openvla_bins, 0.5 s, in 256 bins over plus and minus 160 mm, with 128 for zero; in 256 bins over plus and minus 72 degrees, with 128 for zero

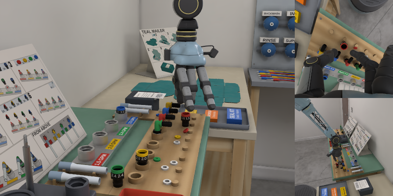R 112 4 1037, 0 97 24, 25 23 -94, 37, tips 0 -31 176, 30 124 158, 0 29 178, -30 124 158. Camera 375, 0 -96 -28

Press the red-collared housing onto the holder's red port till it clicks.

131 130 128 128 128 128 61 128 128 128 128 128 128 128 128 128 128 128 128
